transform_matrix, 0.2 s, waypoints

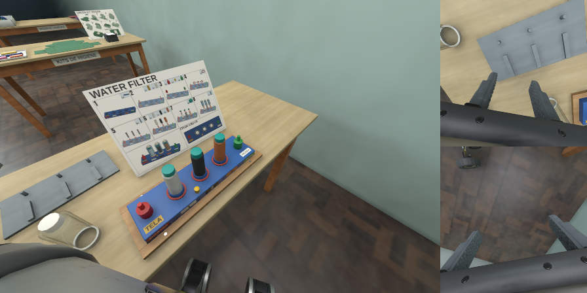R 329 -431 228, 1 0 -100, 100 9 1, 110. L 176 614 178, 0 0 -100, 49 -87 0, 53. Base. Head 15 46. Camera 118 20 464, 67 18 -72, 26 -97 0
right matrix: -0.086 0.996 0.005 0.329 0.996 0.086 0.005 -0.431 0.004 0.006 -1.000 0.228; gripper: 0.110
left matrix: 0.873 0.488 0.001 0.176 0.488 -0.873 -0.003 0.614 -0.001 0.003 -1.000 0.178; gripper: 0.053
base: 0.000 0.000 0.000
head: 0.259 0.800

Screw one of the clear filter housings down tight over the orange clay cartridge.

right matrix: -0.086 0.996 0.006 0.329 0.996 0.086 0.004 -0.431 0.004 0.006 -1.000 0.228
left matrix: 0.802 0.597 -0.001 0.152 0.597 -0.802 0.006 0.670 0.002 -0.005 -1.000 0.177
head: 0.258 0.799
